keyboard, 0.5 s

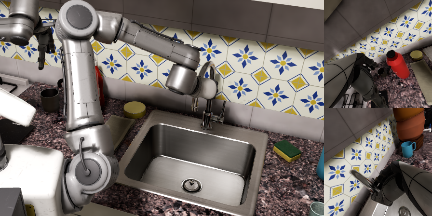R 152 696 1181, -14 57 81, 98 21 3, 17, tips 15 30 135, 25 63 135, 6 63 135, -11 60 131. L -366 605 1194, 0 100 0, 5 0 -100, 104, tips 9 10 133, 25 -112 135, 7 -113 135, -11 -113 131. Camera 1143, 2 55 83, 100 -3 0

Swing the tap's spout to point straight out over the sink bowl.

R> r3 s4 z3 thumb -2 -22 6 index 2 12 3 middle 0 7 2 ring 0 3 0 L> d4 x3 thumb 0 -3 1 index 0 4 1 middle 0 3 0 ring 0 3 0
